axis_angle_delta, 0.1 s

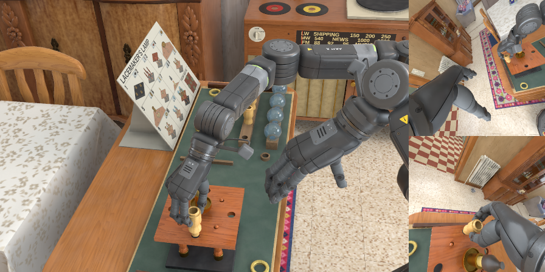R 584 86 205, 0 3 -100, 71 71 2, 25, tips 15 26 124, 23 67 126, 6 65 125, -10 43 56, -22 41 51. L 380 246 432, 0 0 -100, -100 0 0, 96, tips 15 12 123, 21 -106 124, 4 -106 125, -13 -107 122, -28 -104 102. Base. Camera 545 818 994, 0 -79 -61, -100 4 -6

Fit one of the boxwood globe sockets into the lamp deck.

right position: 0.0 0.0 -0.2; gripper: 1.0; thumb: 0.1 1.1 -0.2; index: -0.1 -0.8 -0.2; middle: 0.0 -0.3 -0.1; ring: 0.0 0.0 0.0; little: 0.1 -0.1 0.1
left position: 0.0 0.0 0.0; rotation: 0.96 -0.27 -0.08 0.1
base: 0.0 0.0 0.0
